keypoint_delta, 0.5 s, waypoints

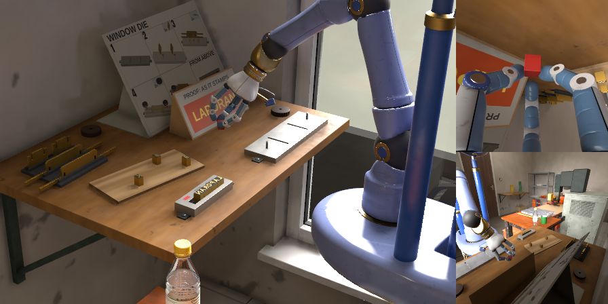R -9 851 1866, -57 82 -9, -28 -30 -91, 15, tips 0 -18 146, 13 10 147, -11 6 144. Base. Camera 911, 1 45 89, 100 -2 0

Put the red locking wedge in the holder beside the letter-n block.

R483476419498494459514503485t500505498i497494498m500500500 B500500500
